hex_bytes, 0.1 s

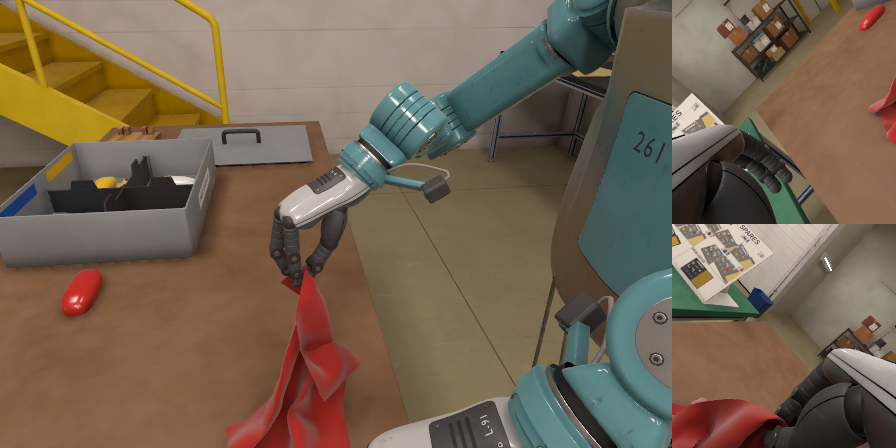R -42 324 465, -19 98 -8, -91 -20 -37, 0, tips 13 39 125, 18 50 125, 3 47 125. L 51 340 175, -6 100 0, 100 6 1, 52, tips 15 -13 124, 21 -80 125, 4 -80 125. Base. Camera 510, 0 48 88, 100 0 0

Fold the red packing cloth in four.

7CC81979C7EF7E2815FEA80080080080080080080080080087A80081683080487C74F800800800800800800800800800800800800
